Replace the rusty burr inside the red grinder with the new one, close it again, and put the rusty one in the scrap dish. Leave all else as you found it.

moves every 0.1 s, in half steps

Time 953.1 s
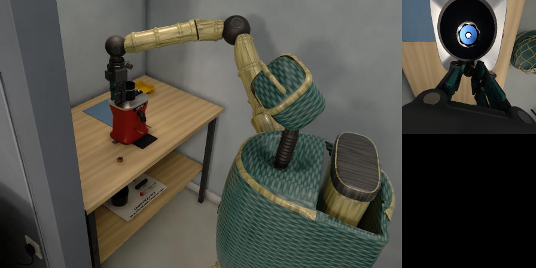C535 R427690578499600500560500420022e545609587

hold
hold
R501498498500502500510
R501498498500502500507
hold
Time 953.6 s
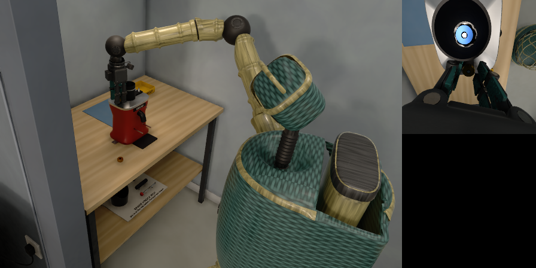C535 R428690578499600500557500418029e545608587

hold
R498496499
R498470499
R500440500
R501408498
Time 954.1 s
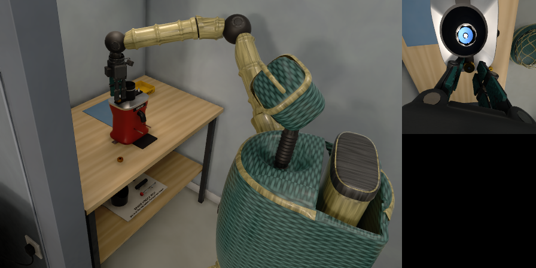C535 R427684578499600500557500418029e546606586

R501402491500492500500
R505452462501454498500
R513520435501414498510
R514566423498394499500
R514582423498392499500
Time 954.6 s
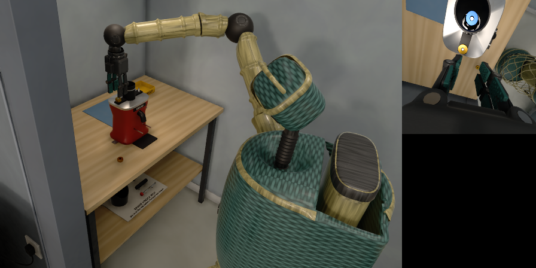C535 R429676568500600501586501448040e547607587

R515588425500392500500
R514588426500392500500e479554532
R515592432498390499500
R513596438498390499500
R511600444497392500500
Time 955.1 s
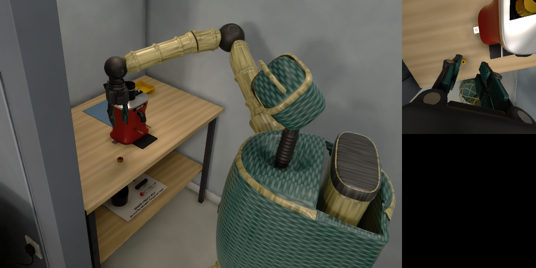C535 R433703548500600501584499554039e541620594

R510600448497392500500
R509600460498398499500
R506596472500406500500
R503580482499420502500
R503560490497440500500
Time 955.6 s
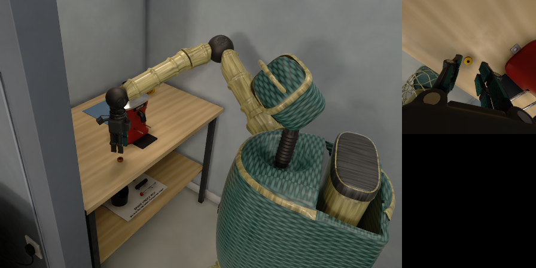C535 R435728538500600500510500600039e533634598

R501532496500468500500
R500510500500490500500
hold
hold
R500522500e496516505
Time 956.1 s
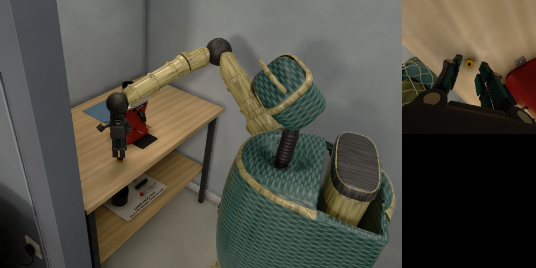C535 R435732538500600500495500600039e532637598

R502542501500500500500
R500544503
R500530500
R501520498
R500512500500500500475
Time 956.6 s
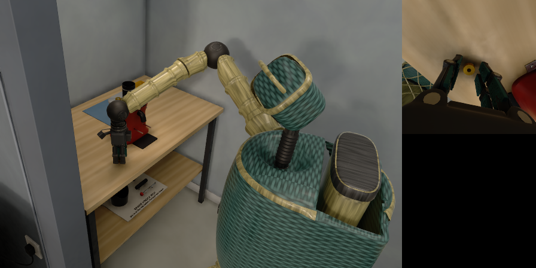C535 R435741538500600500495500600039e529641599

hold
hold
hold
hold
hold
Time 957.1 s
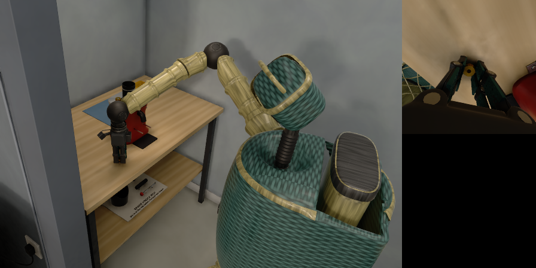C535 R435742538500600500495500600022e529642599

R501468498500488500500
R500432500500474500500
R500398503502458501500
R501384508500446500500
R501372516500440500500
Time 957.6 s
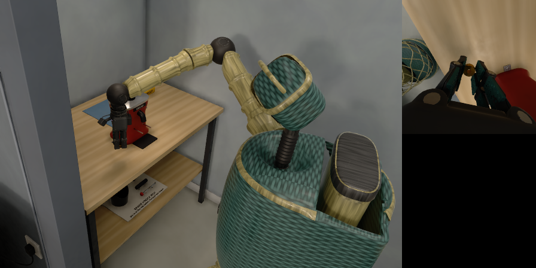C535 R435720540499600500461500592022e535636600

R502370521501438498500e534476505
R504370528501438498500
R505374538500436497500
R506378549500436500500
R508382560500438500500
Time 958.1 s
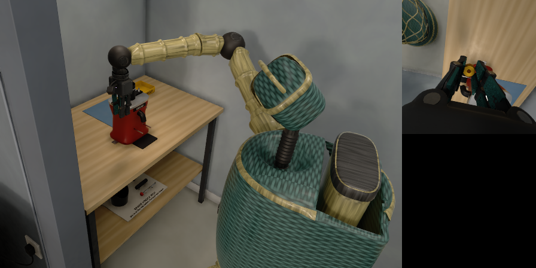C535 R437689548500600500420500560022e545630601

R512388573501438498500
R513398581501436498500
R513410594501436498500
R515416602500438500500
R516426611502438501500
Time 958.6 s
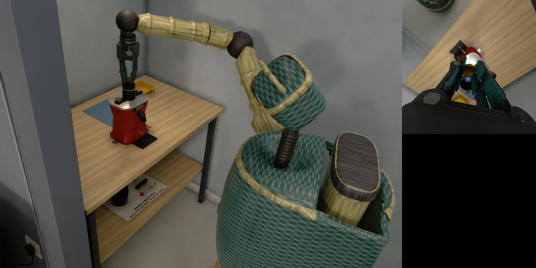C535 R441660574500600499400500500022e554629603

R518438615503438500500
R517464619503436500500e525500506
R516498618503436500500e525510510
R515550595503438500500
R510598561503440500500
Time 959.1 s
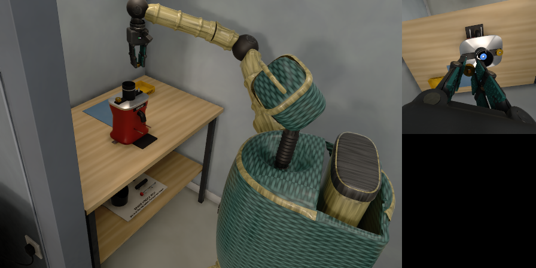C535 R445657601500600499414500449022e561633607

R503618530501458498500
R501610508500476500500
R500586497
R501560498
R501532498
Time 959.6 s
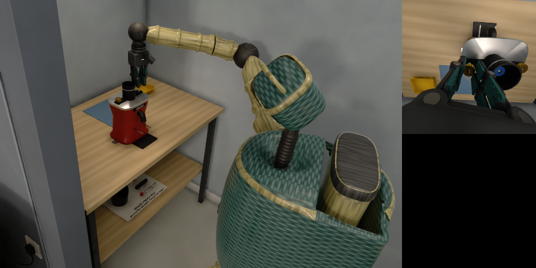C535 R446684605500600500427500432022e564644612

R500510497
hold
hold
R500502500500494500500
R500506500500486500500
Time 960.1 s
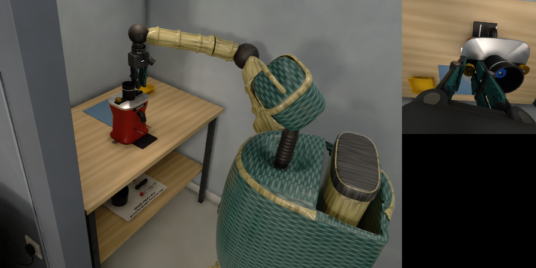C535 R446685605500600500429500430022e564644612

R501510498500468500500
R500514497500452500500
R498512499500440500500
R498508499500438500500
R501500498500460500500
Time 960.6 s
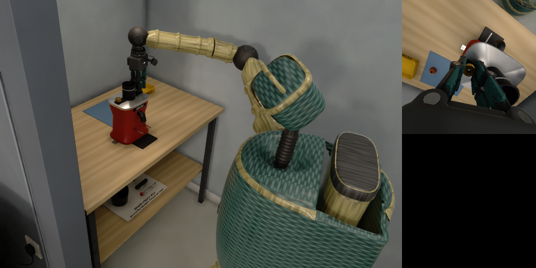C535 R446688605500600500468500405022e564647613

R501498498500486500500
hold
hold
hold
R501506498
R500512497
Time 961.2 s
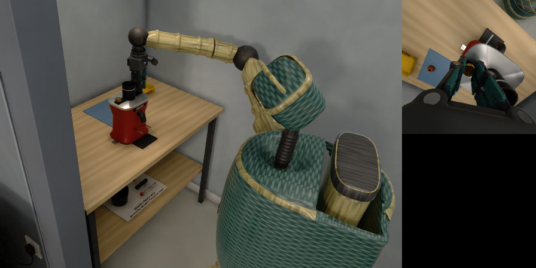C535 R446689605500600500470500405022e564647613

hold
hold
R501502498500542500500
R500500500500586500500
R500500500500604500500e501496498
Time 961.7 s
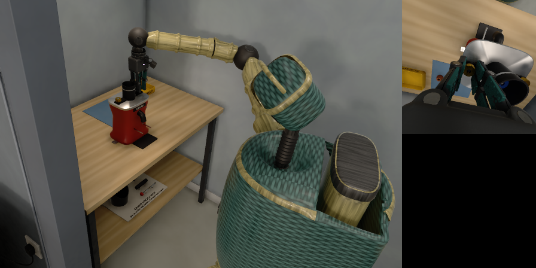C535 R446689605500600500435500424022e565646613

R500500500500606500500
R500500500500606500500
R501500498500606500500
R501500498500606500500
R501500498501606498500
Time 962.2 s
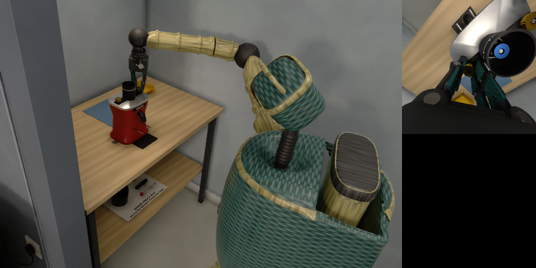C535 R446689605500600500400500502022e565644612

R501500498501606498500
R501500498500606500500e501492498
R501500498500606500500
R501500498501604498500
R501500498501604498500
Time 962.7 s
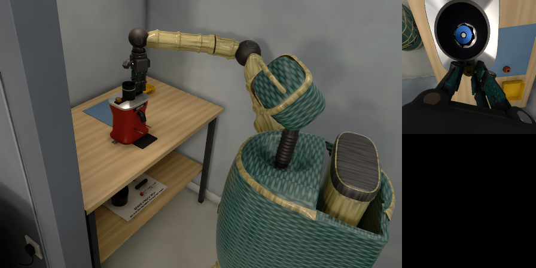C535 R446690605500600500454500589022e566640611

R501500498500606500500
R501500498500606500500
R501500498501606498500e501488496
R501500498501606498500
R501500498500606500500
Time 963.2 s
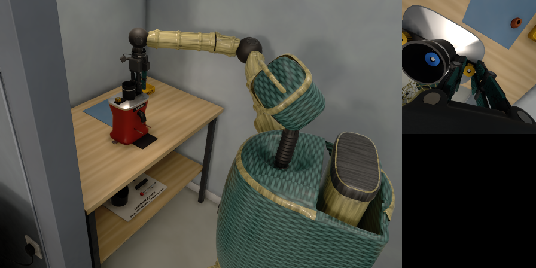C535 R446690605500600500549500587022e566636610

R501500498500606500500
R501500498501604498500
R500500497501604498500
R500500497500606500500
R500500497500606500500e499484492
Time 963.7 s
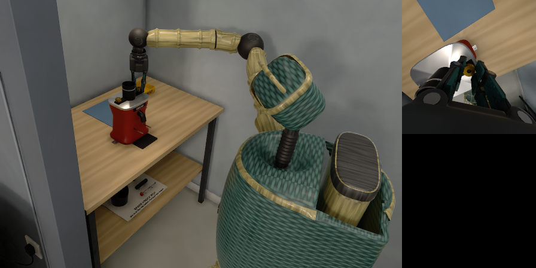C535 R446690605499600500600501508022e566631607

R501500498500606500500
R501500498500606500500
R500500497500606500500
R500500497500604500500
R500500497500590500500e497482490
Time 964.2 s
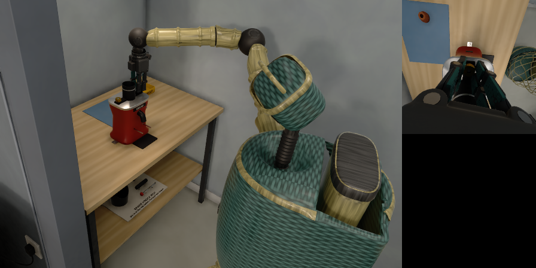C535 R446690605500600500564501423022e566625604

R501500498500570500510
R500500500500542500509
R498498499500516500500
R500498497
hold
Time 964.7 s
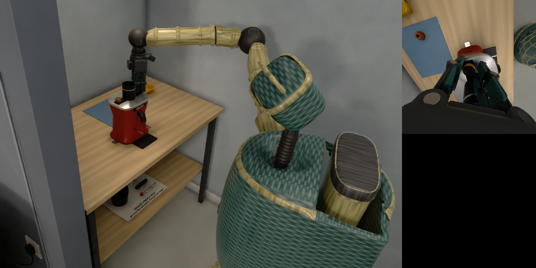C535 R446690605500600500542500409031e566623603

R502490501500480500500
R502478501500452500500
R502476501500426500500
R502484501500406500500
R502494501500398500500
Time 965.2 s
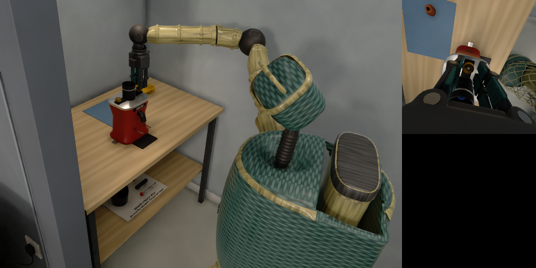C535 R446686605500600500581500441031e566625604

R500498500500396500500
R500498497500396500500e498526513
R500498497500394500500
R500500500500394500500
R500500500500396500500
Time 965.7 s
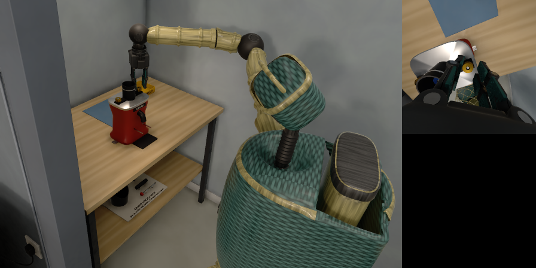C535 R446686606500600500591500542031e566631607

R501498498500396500500
R501500498500396500500
R498500499500396500500
R498500499500394500500
R500498497500394500500e499522509
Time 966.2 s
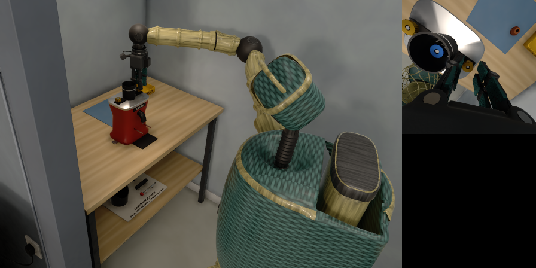C535 R446686606500600500516500599031e566635609

R501498498500396500500
R501500498500396500500
R500500500500396500500
R500498497500396500500
R500500497500394500500
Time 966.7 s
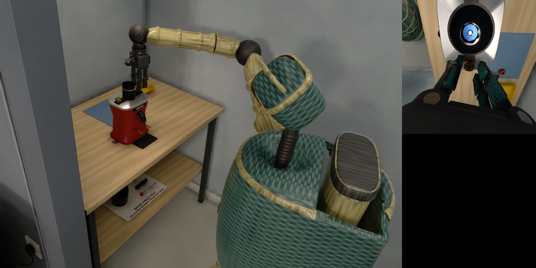C535 R446686606500600500428500569031e566640611

R500498497500394500500
R498500499500396500500
R498502499500396500500e496518505
R500504497500396500500
R501512496500396500500
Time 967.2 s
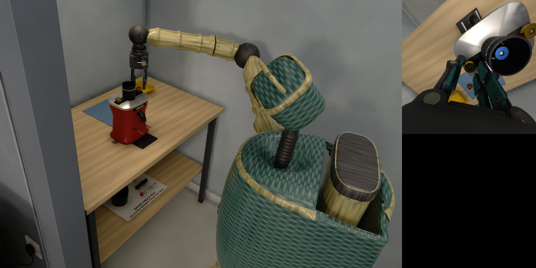C535 R446686606500600500402500479031e565644612

R499520494500394500500
R496520495500404500500
R499512492501424498500
R501502496501450498484
R501498498500478500500
